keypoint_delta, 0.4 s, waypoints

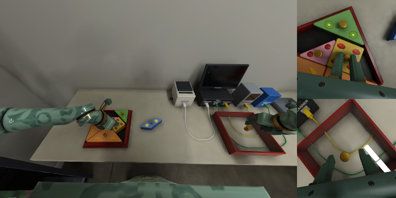R 544 467 231, 18 92 34, 88 1 -48, 54. L -188 514 272, 24 92 32, 81 -1 -58, 15. Base. Head 1 49. Camera 1428, 0 75 66, 100 0 0

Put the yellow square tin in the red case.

R500500500 L499502500490499510514499493 B500500500 E499499
